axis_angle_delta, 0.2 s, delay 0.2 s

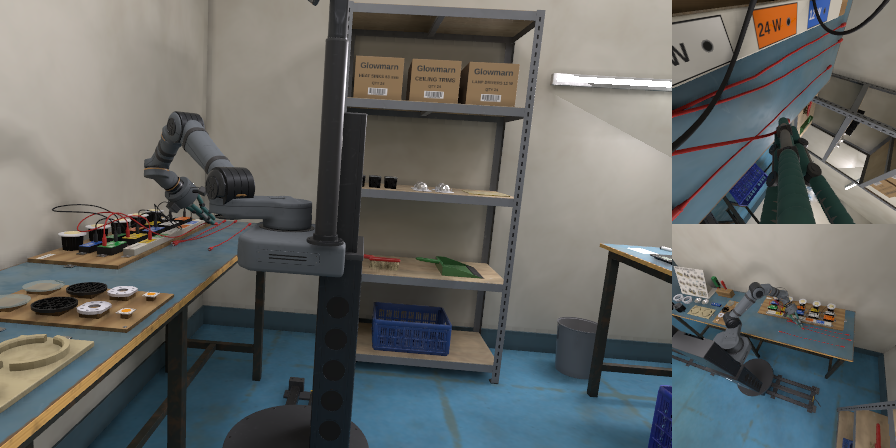R 417 -429 834, -41 -65 -64, 56 -73 39, 9. Base. Camera -139 1271 1124, 5 -99 -16, -100 -6 6

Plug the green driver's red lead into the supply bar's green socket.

position: 1.3 3.5 6.8; rotation: 0.81 -0.55 -0.22 25.2; gripper: 0.0
base: 0.0 0.0 0.0
